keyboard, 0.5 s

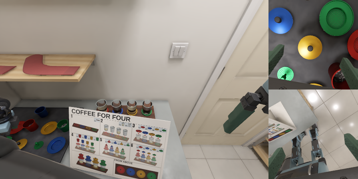R 255 206 102, 0 100 0, 92 0 -39, 110. L -614 529 270, -23 96 -13, -48 1 88, 104. Base. Head 15 40. Camera 620, 0 64 77, 100 0 0

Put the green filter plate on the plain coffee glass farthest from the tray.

L> a89 f38 s6 k1 q14 j1
